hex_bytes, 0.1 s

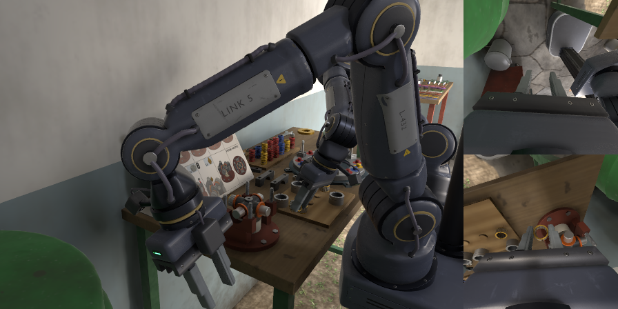R 179 431 827, -38 92 10, -65 -19 -74, 30. L -19 349 415, 35 94 -1, 59 -21 78, 36. Base. Camera 1375, 0 34 94, 100 -1 0

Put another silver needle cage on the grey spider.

80A8C582F8476CD764FFC800800800800800800AB4800800800
